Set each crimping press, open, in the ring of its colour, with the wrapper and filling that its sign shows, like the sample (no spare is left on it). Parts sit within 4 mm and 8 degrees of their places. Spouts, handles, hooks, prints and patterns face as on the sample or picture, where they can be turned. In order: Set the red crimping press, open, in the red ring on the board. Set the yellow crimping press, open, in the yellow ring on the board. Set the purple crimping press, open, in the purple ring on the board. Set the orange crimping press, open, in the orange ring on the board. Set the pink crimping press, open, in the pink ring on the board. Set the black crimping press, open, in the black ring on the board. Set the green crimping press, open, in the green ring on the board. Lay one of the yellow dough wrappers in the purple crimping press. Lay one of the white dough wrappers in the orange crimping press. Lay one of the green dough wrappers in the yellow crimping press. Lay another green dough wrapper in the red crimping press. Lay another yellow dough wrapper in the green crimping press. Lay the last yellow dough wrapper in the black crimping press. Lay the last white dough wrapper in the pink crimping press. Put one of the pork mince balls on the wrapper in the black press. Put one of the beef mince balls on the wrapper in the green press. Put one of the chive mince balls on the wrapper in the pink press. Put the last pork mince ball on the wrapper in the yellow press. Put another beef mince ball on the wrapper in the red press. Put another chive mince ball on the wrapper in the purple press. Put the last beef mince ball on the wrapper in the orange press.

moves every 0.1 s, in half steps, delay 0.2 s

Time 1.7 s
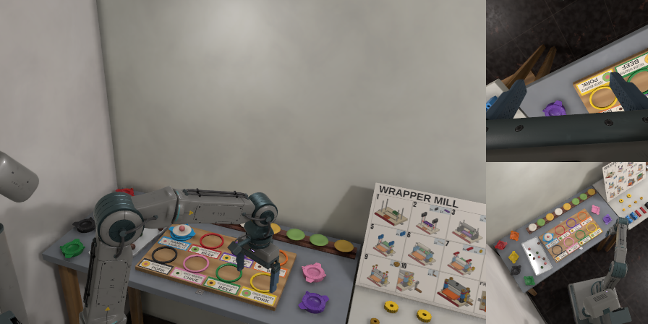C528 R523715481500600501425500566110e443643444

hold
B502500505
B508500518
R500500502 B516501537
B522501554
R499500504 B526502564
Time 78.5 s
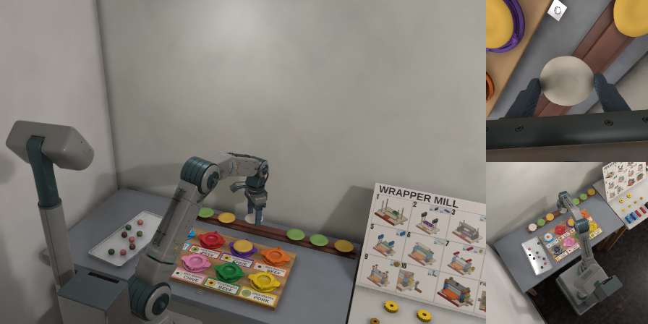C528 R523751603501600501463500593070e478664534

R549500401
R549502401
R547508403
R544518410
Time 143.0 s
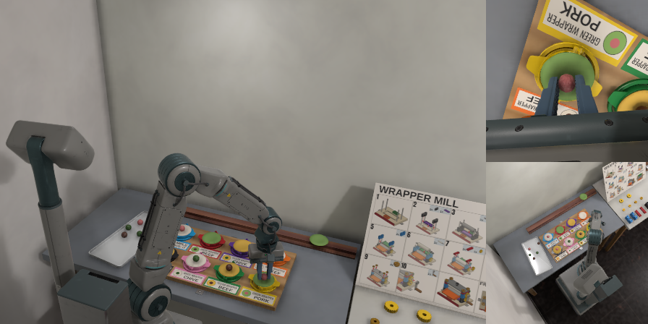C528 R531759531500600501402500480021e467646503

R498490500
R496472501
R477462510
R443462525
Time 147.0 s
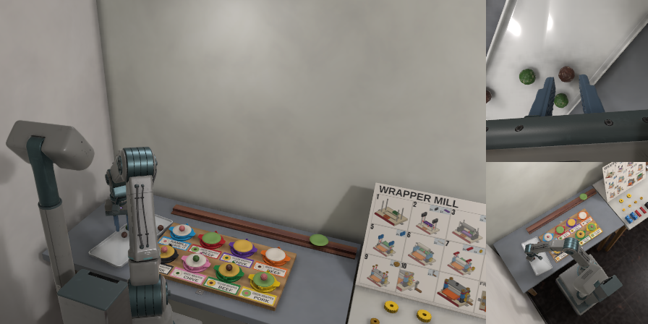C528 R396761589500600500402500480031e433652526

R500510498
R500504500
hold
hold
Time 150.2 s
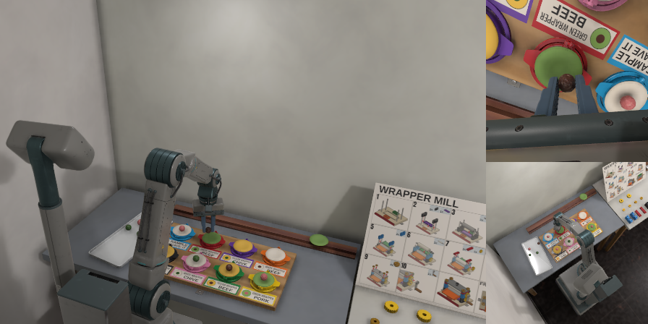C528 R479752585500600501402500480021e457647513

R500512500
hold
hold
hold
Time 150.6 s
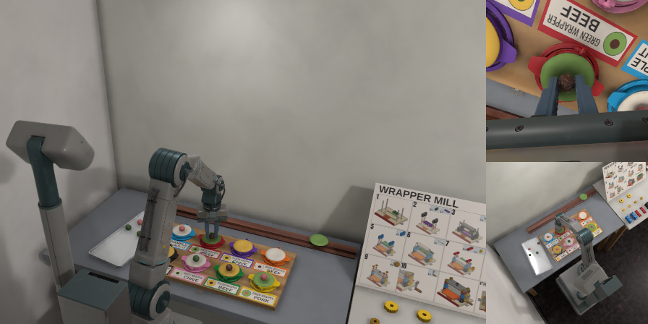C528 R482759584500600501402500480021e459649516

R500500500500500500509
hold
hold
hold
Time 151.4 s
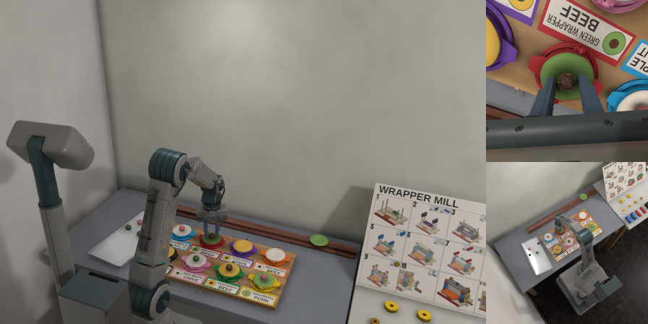C528 R482757584500600500402500480030e458648516

R409472511
R396486511
R392496511
R390500512
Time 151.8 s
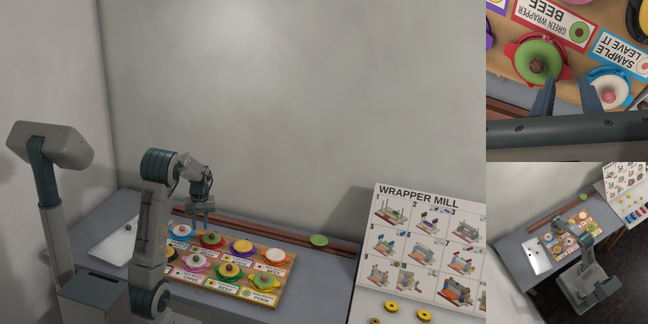C528 R468750586500600501402500480030e454646512

R388500512
R390500512
R391500514
R391500514
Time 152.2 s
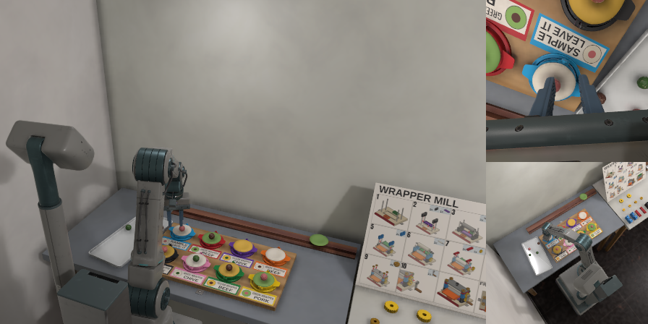C528 R444750588500600500402500480030e448646512

R392506511
R394512511
R414520510
R446526507
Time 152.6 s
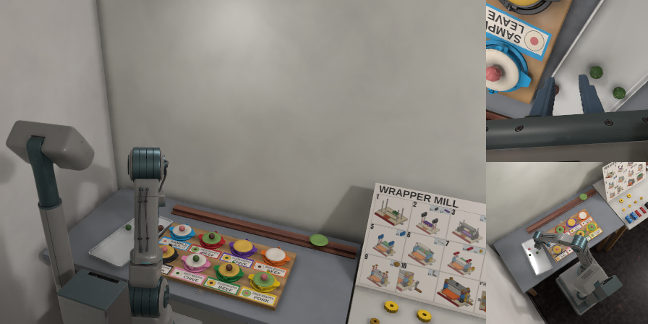C528 R423750590500600500402500480030e442647516

R476524502
R492512501
hold
hold
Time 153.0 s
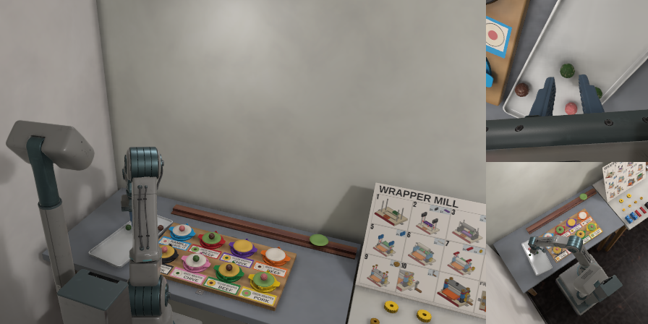C528 R410756592500600500402500480030e438650522

hold
hold
R502512500
R502528500
R500540500
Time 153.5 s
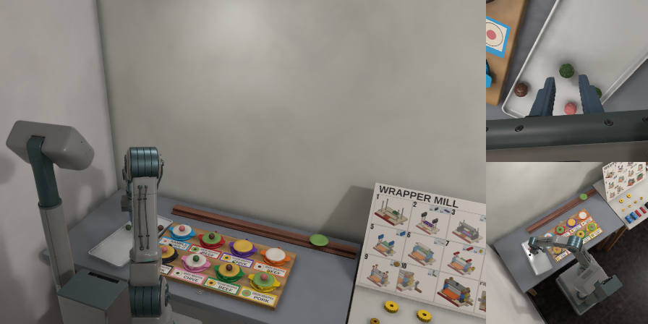C528 R410756592500600500402500480030e438650522

R500542500
R500534500
R500522500
R500512498
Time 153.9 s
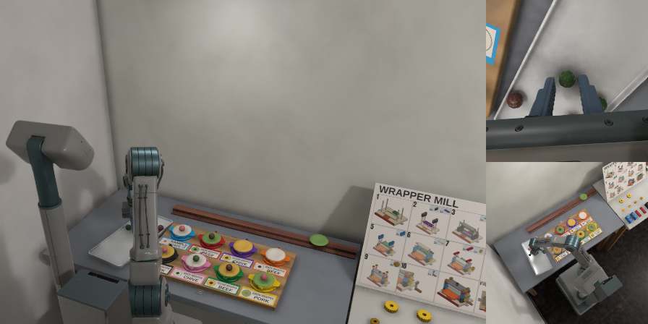C528 R410764592500600500402500480030e438652526

hold
hold
R500498502500500500490
hold
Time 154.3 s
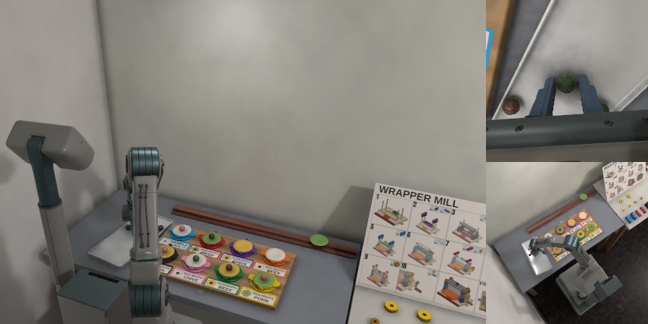C528 R410766592500600500402500480030e437653528

R500500500
hold
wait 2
R502482500
R506462499
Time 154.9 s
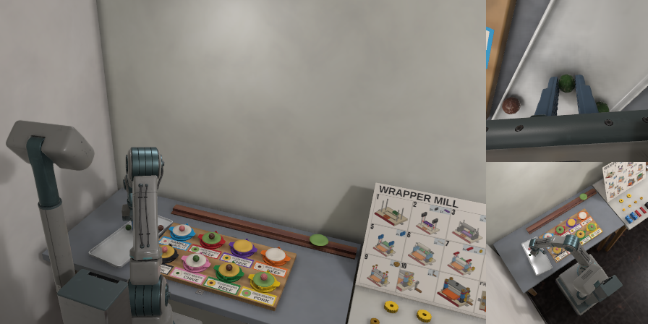C528 R410766592500600500402500480021e437653528

R521438495
R543428491
R573442488
R595466485
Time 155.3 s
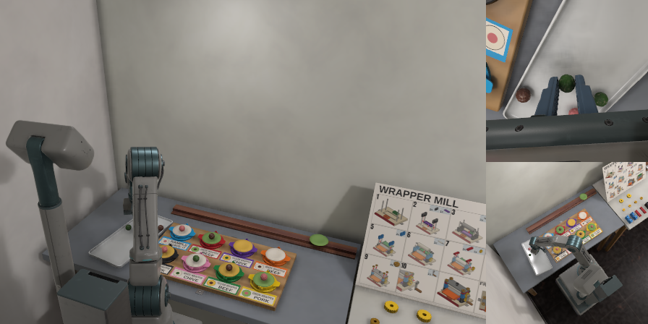C528 R413757591500600500402500480021e439650523

R604486481
R608496478
R608500480
R609500482
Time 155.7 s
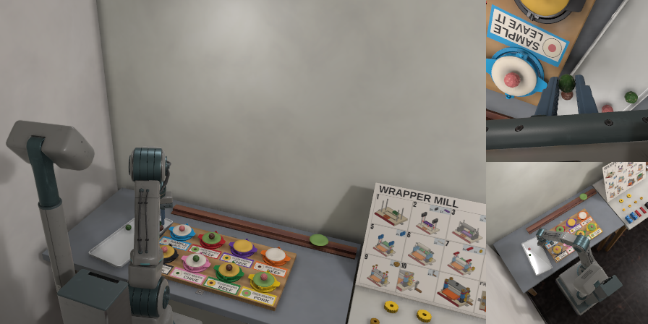C528 R433750588500600501402500480021e444646514

R608500480
R608500480
R608500480
R608500480
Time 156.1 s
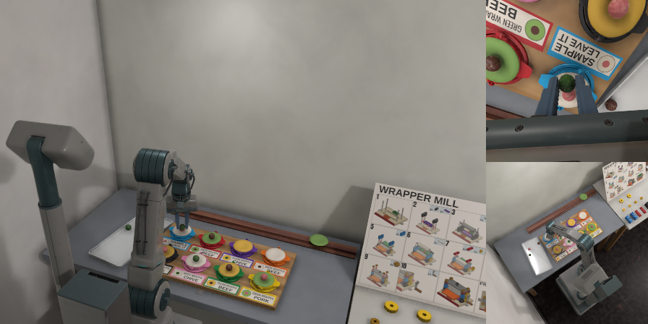C528 R457750584500600501402500480021e449645509

R608500480
R608500480
R608500480
R608502480
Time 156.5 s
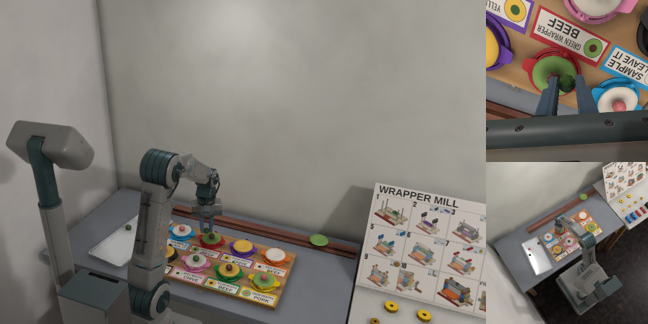C528 R477750580500600501402500480021e454645509

R606506481
R600514482
R577526486
R547536492
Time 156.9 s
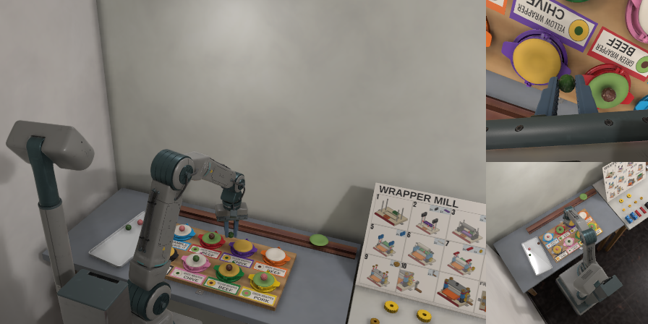C528 R503751576500600500402500480021e462647511

R520534497
R506524499
R500512500
hold
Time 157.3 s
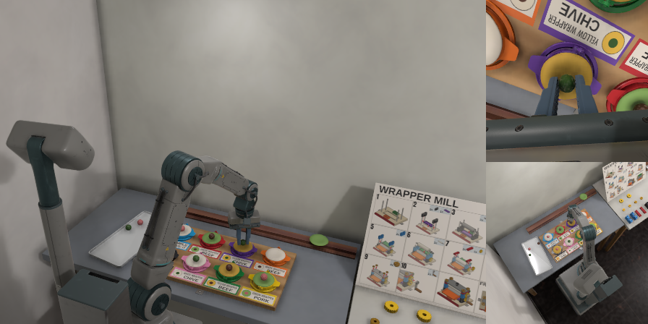C528 R512757574500600500402500480021e468650515

hold
R500500500
R500500500500500500510
hold
hold
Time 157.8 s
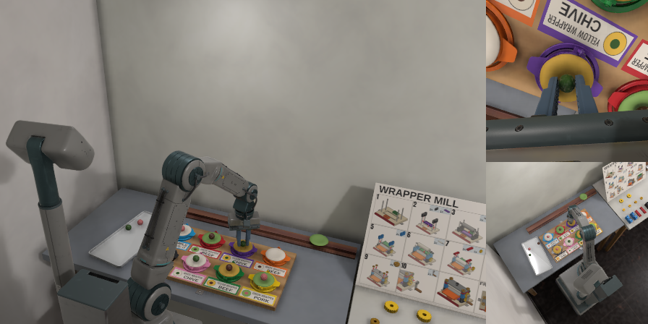C528 R512759574500600500402500480021e468651516

hold
R500498500
R500484500
R492468501
R465460512500498500500
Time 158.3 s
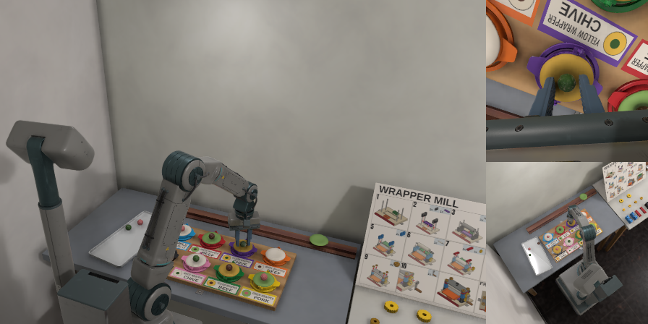C528 R512758574500600500402500480031e468651516

R435464523500492500500
R412478533500482500500
R404490534500472500500
R402496534500468500500
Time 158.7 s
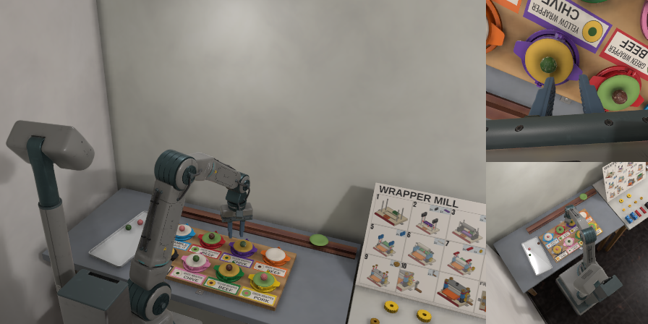C528 R503751578500600501403500476031e464648512

R400500534500466500500
R400500534500466500500
R402500534500466500500
R402500534500466502500
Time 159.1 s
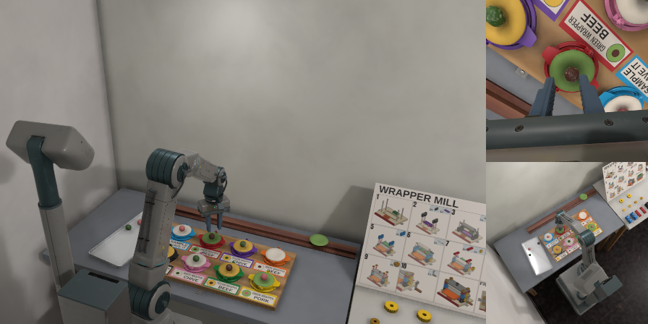C528 R481750585501600501412501453031e458647512

R400500534500466502500
R401500536500466500500
R403500536500464500500
R402500534500464500500
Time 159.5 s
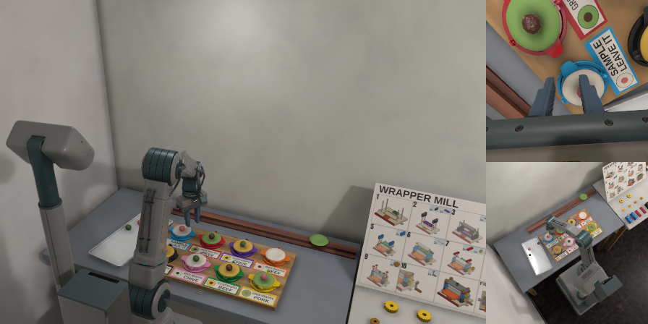C528 R460750592500600501426501433031e454647515

R402502534500468502500
R404510534500472502500
R416518530500478500500
R441524522500488500500
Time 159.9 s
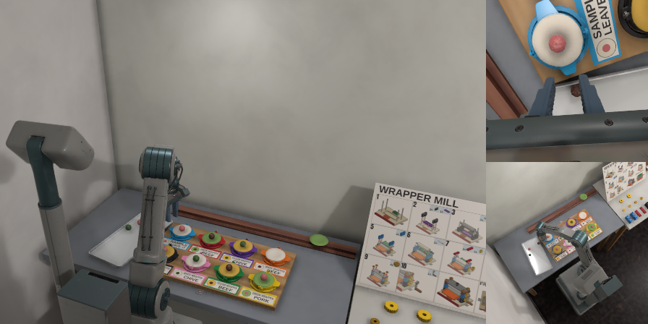C528 R439750599500600500445500416031e450650521

R467526511
R488518504
hold
hold
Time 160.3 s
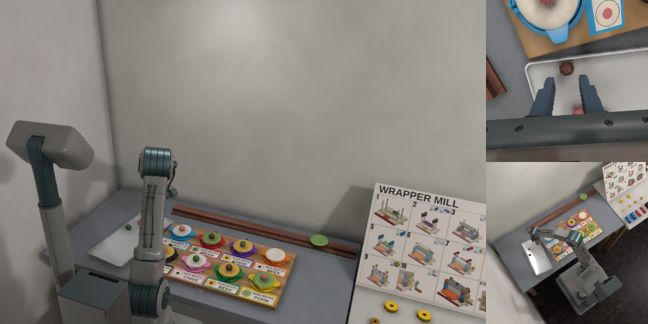C528 R427756603500600500452500412031e447653529

hold
R500512500
R500526500
R500538500500498500500
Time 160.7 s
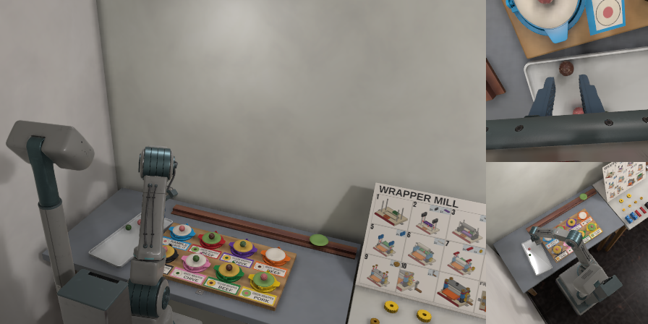C528 R427756603500600500452500412031e447653529

R500542500
R500536500
R500524500
R500510500
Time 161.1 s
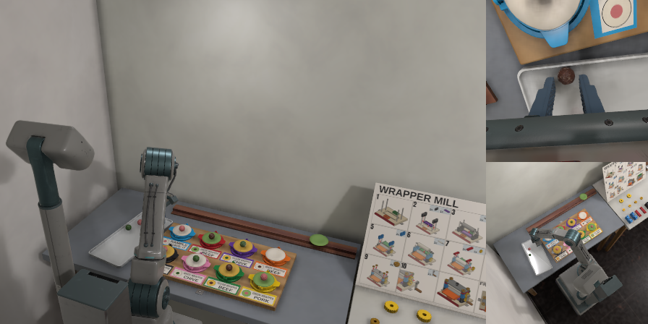C528 R427764603500600500453500412031e447655532

hold
hold
R500500500500500500490
hold
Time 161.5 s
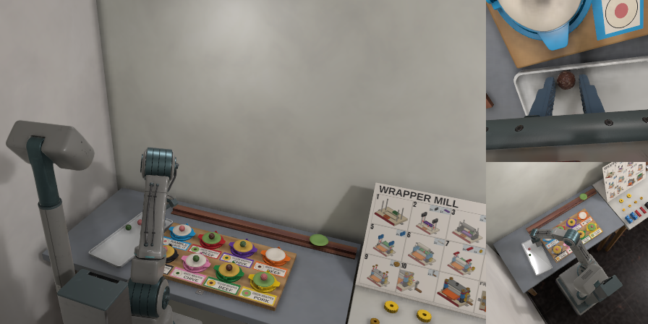C528 R427766603500600500453500412031e447656534

hold
hold
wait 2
R502480500
R506458499
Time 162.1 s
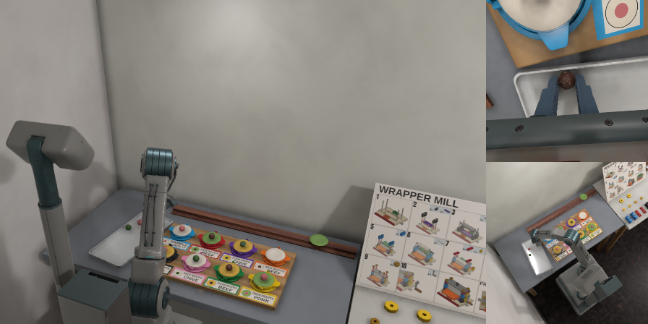C528 R427766603500600500453500412022e447656534

R523436492500502500500
R546428484500506500500
R575444474500512500500
R596468466500516500500
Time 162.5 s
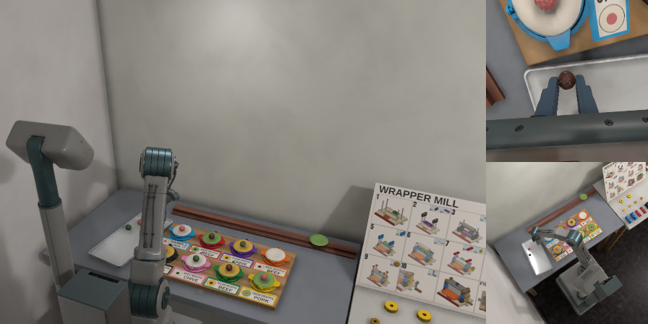C528 R431756602500600500452500412022e447654529

R608488464500518500500
R610496464500520500500
R607500462498522500500
R607500462498522500500
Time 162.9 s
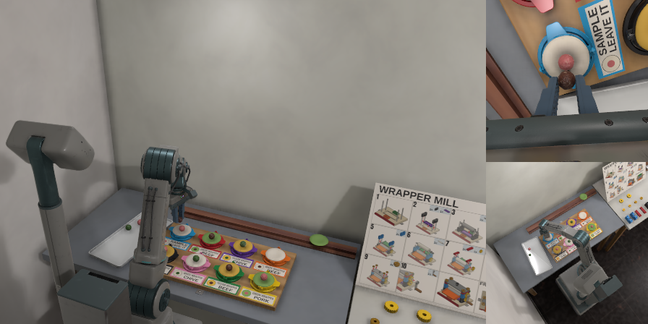C528 R451750596500600501442501419022e452649519

R607500462500522498500
R608500464500522498500
R608500464500522500500
R608500464500522500500
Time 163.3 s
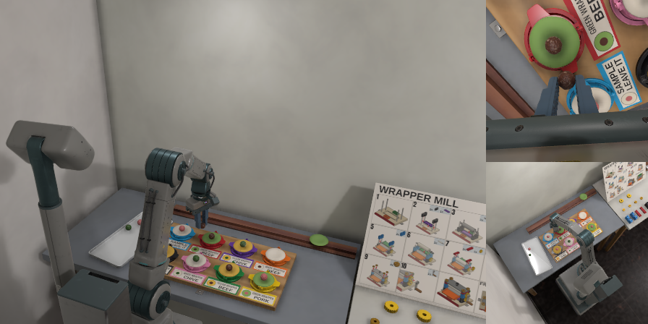C528 R474750588500600501429501430022e456647514

R607500462500520500500
R607500462500520500500
R608500464500522498500
R608500464500522498500
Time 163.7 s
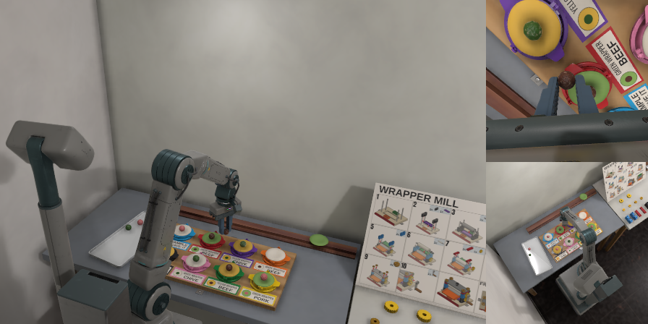C528 R498750580500600501419500442022e462648512

R608500464500522500500
R608502464500520500500
R608506464500516500500
R602512465500514498500
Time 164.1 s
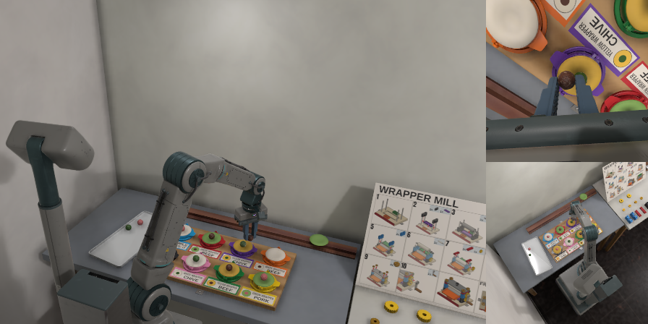C528 R521750572500600501410500456022e470650512

R579526473
R550536482
R523536492500502500500
R508526499
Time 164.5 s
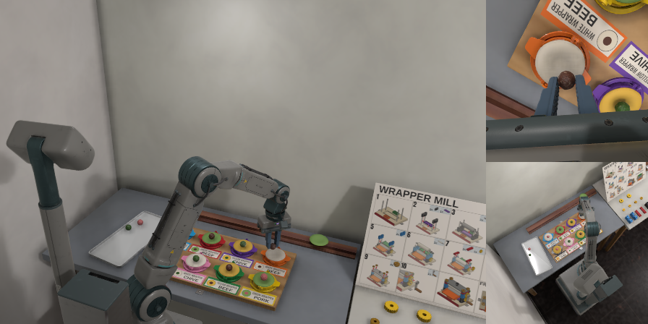C528 R540754566500600500407500463022e480654515

R500512500
hold
hold
R500500500
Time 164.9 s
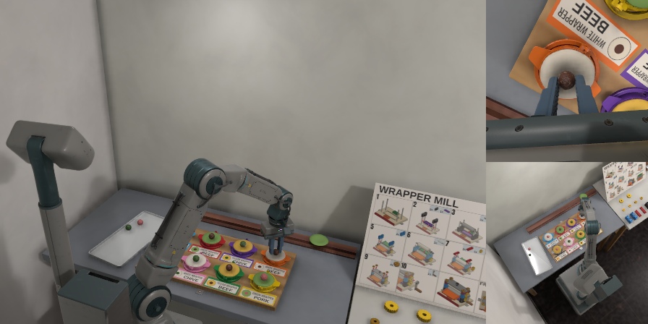C528 R542759565500600500407500464022e483657516

R500500500500500500509
hold
hold
hold
R500498500
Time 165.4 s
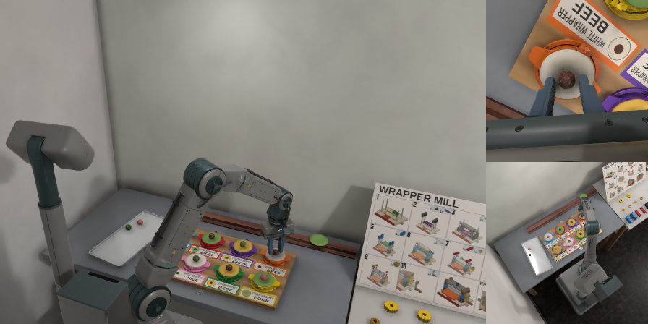C528 R542759565500600500407500464031e483656516

R500486500
R500468500500500500540
R498442498500500500540
R493422495500500500538
R484412486
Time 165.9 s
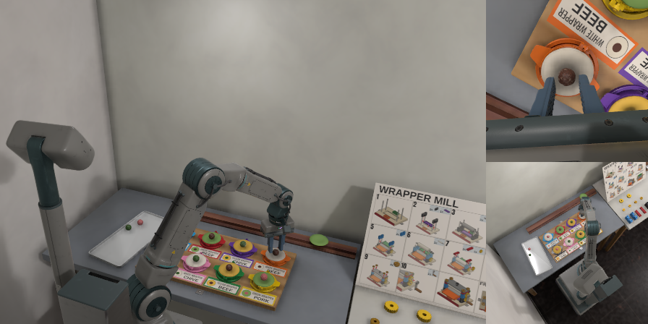C528 R542755565500600500407500464042e482656515

R474410480
R467416473
R465426471
R472446474
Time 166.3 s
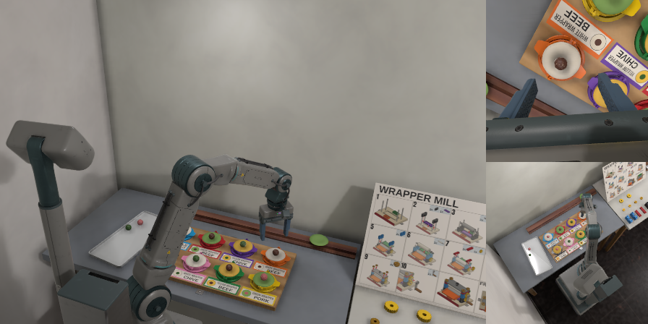C528 R539738563500600501407501464080e475650509

R481466483
R491484491
hold
hold
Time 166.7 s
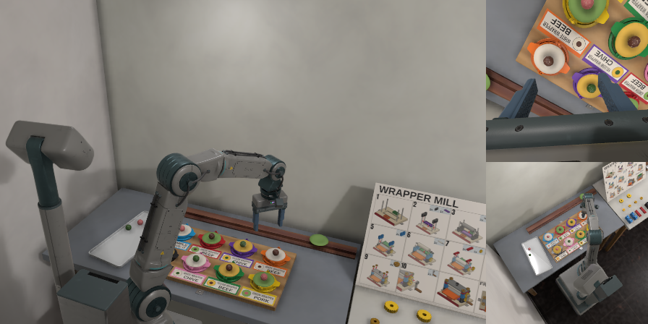C528 R533725558500600501407501464080e467646502

hold
hold
hold
hold
